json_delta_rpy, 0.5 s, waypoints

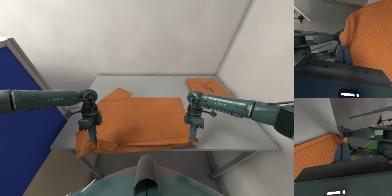R 389 -235 67, -54 0 -84, -84 1 54, 4. L 363 254 103, -47 1 -88, 88 0 -47, 3. Base. Head 0 42. Camera 113 0 590, 74 0 -67, 0 -100 0

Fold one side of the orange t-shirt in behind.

{"right": {"position": {"x": 18.0, "y": -1.8, "z": -4.6}, "rotation": {"roll": 0.1, "pitch": 5.6, "yaw": 0.0}, "grip": 0.01}, "left": {"position": {"x": 58.2, "y": -0.5, "z": -6.7}, "rotation": {"roll": -0.1, "pitch": 2.8, "yaw": 0.1}, "grip": 0.00}, "base": {"forward": -0.1, "left": 0.0, "turn_left": 0.0}}
